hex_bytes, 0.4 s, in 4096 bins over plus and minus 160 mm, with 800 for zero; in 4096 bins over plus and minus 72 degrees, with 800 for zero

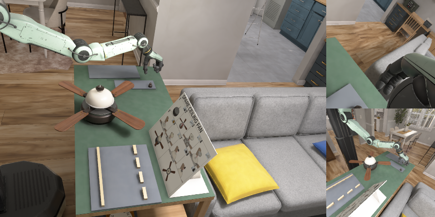R 70 876 1541, 0 100 0, 83 0 56, 58, tips 20 17 149, 31 95 150, 8 95 150, -13 48 80. Base. Camera 1014, 10 60 79, 99 -16 0

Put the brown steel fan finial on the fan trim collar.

8008049D18008008007F9800800800800800800800800800800800800800800800
